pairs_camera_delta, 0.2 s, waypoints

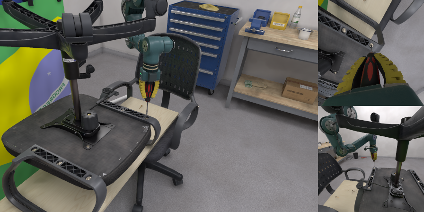R -50 -45 1047, -10 85 52, 95 -8 31, 16. Base. Camera 1425, 7 -83 -55

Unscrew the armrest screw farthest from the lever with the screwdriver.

position x=-1 y=+5 z=-1 rotation rx=+0.5 ry=-24.7 rz=-16.3 grip=-12 | base forward=+0 left=+0 turn_left=+0.0
